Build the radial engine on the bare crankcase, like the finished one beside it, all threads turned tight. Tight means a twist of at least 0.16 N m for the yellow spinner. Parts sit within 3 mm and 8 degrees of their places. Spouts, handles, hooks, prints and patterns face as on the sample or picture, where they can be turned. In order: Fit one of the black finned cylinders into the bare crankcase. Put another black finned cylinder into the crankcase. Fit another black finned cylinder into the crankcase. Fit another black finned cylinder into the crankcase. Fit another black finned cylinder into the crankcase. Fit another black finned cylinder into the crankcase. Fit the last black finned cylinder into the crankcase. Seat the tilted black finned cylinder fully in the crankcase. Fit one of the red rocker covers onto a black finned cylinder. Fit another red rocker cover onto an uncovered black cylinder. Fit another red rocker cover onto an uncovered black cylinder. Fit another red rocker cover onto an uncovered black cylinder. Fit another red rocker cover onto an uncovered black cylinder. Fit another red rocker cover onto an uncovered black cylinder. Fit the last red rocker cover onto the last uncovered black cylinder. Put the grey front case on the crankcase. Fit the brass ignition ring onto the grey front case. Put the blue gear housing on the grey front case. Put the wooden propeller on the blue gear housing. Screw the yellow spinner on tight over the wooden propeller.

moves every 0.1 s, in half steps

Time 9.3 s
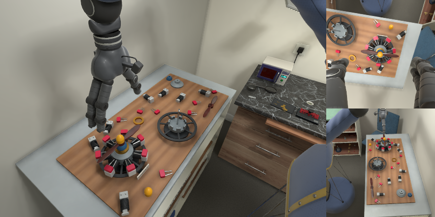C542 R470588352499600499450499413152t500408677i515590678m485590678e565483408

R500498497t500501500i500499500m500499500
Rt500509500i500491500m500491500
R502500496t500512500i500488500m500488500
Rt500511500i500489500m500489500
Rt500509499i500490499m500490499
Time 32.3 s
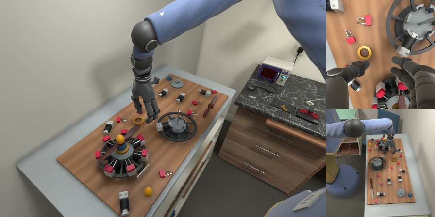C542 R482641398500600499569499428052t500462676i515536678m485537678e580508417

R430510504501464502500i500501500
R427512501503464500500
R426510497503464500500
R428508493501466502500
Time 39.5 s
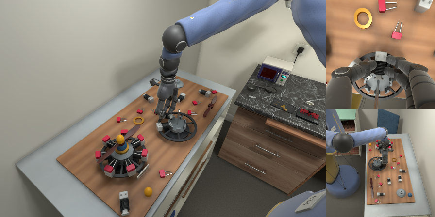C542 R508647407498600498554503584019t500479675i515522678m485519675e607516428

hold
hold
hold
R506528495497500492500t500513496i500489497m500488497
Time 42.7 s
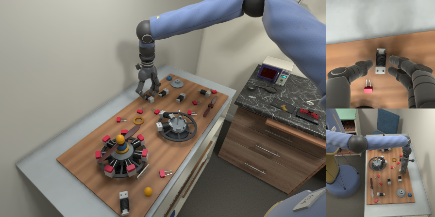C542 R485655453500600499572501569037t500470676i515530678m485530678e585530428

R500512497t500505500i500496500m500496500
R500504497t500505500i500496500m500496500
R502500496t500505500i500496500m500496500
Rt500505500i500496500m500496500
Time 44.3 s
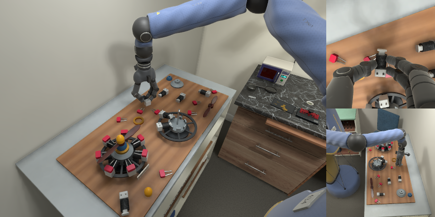C542 R482648433499600500586501551020t500480676i515522677m485523677e586526427

R494470398499538498500
R505472399499538498500
R521472403500538500500
R536470406498538501500e519474495
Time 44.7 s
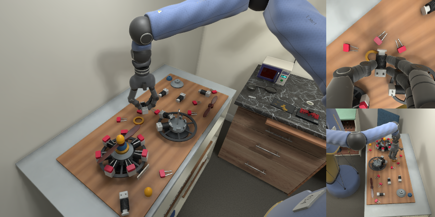C542 R483642412499600501597500524020t500480676i515522677m485523677e586524427

R550470415497538500500e528456491
R561470422499538498500e539468498
R573474431499538498500e553490509
R579478439497538500500e560498512
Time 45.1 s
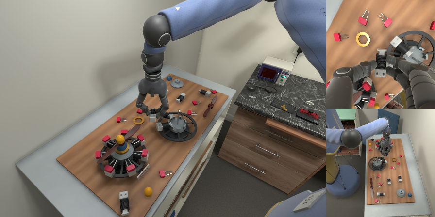C542 R496636395499600501600501496020t500480676i515522677m485523677e594517426

R584486442497538500500e560502512
R583496443499538498500e553508512
R569520452499534498500e535518513
R547540463499526498500
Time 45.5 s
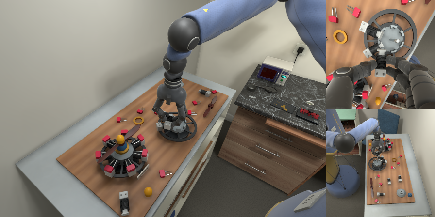C542 R512636383498600501595502469020t500480676i515522677m485523677e605517428

R524540479498514497500
R508528491
R500514497
R500502497500500500500
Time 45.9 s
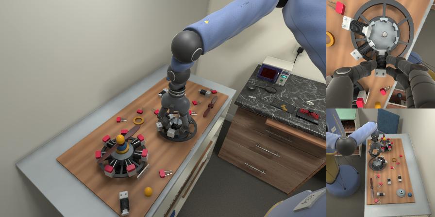C542 R515643381500600500593500463020t500480676i515521677m485523677e605522430

hold
hold
R500500500
R500506500500498500500
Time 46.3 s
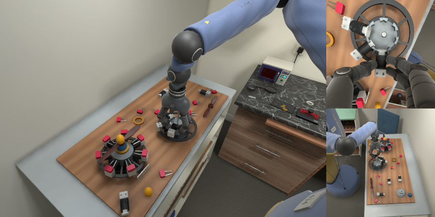C542 R516644381499600500593501463020t500480676i515521677m485523677e605522430

R499508498
R500508497498498501500
R502510499496500501500
R502512499494500502500
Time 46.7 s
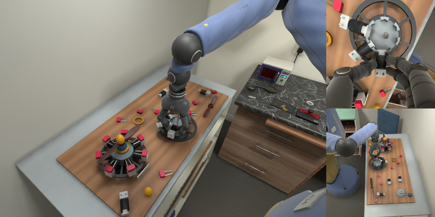C542 R516646381499600498593500464020t500480676i515522677m485523677e606524431

R499512498492500503500
R500514497492500503500
R500518497492500503500
R500520497
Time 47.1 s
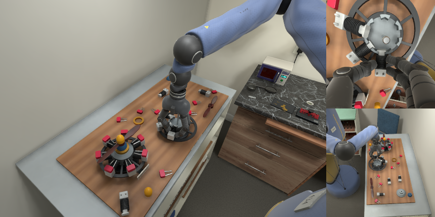C542 R516649382497600493593500464020t500480676i515521677m485523678e609528433

R499520496
R499516496
R499514496
R500516497
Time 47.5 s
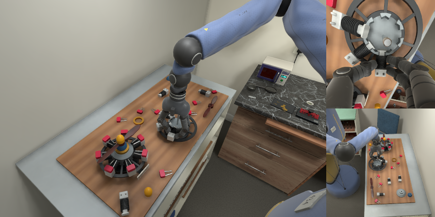C542 R516650382497600493593501463020t500481675i515522677m485523678e609530433

hold
hold
R499510496504500499500t500514494i500489497m500488496
R501504494509500495500t500499500i500499500m500499500
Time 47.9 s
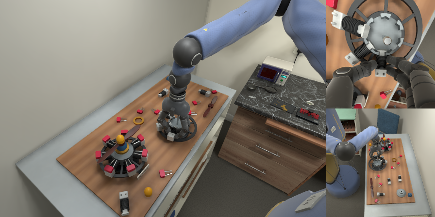C542 R516650382497600496593501463020t500480675i515522677m485524678e608529433

R499500493509500495500t500498500i500501500m500501500
R498496494508500497500t500498500i500502500m500503500e482486494
R499490496t500497500i500503500m500503500e494488495
R502482496t500490500i500508500m500508500e506490498
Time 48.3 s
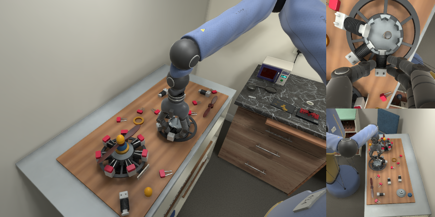C542 R515649381500600500593500463027t500477676i515525677m485527678e603526431

R504464505500498500500t500484501i500513501m500511500e522484498
R509452518500494500500t500487501i500510501m500509500e536478497
R520456545500482500500e557484501
R531468569500472500500t500497500e571494503
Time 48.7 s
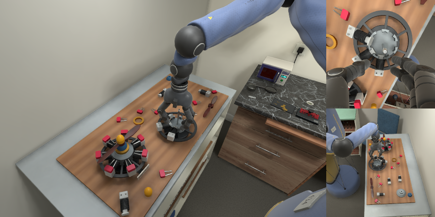C542 R519641389499600500596501472051t500463677i515536678m485537678e611521430

R536484581500466500500e575504505
R536496586500464500500i500501500e571512506
R535504584502464499500e561514506
R537506583502464499500e558516506
